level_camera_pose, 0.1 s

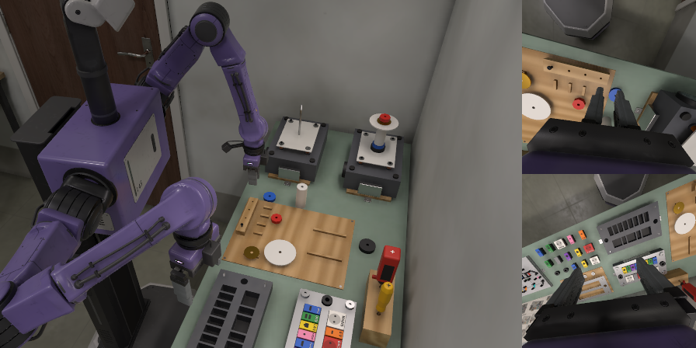R -113 719 501, 0 100 0, 45 0 89, 94. L -14 980 1081, 0 100 2, 22 -2 98, 22. Base. Camera 1092, 1 66 75, 100 -1 0
R472680375500600500545500589094 L497745520500600502522498598022 B500500500

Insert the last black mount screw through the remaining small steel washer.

L492751502500600500525500597022
